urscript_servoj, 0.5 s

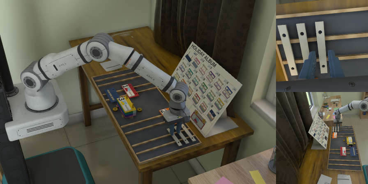R joints 41 53 67 0 60 -130, 573 -446 53, 0 0 -100, -100 1 0, 22. Torso joints 396. Camera -32 -1389 1112, 32 73 -60, 92 -40 1
servoj([0.7150, 0.9178, 1.1770, -0.0036, 1.0492, -2.2771])
rq_move(204)
set_torso([0.396])

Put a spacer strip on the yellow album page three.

servoj([0.7148, 0.9474, 1.1853, -0.0039, 1.0104, -2.2766])
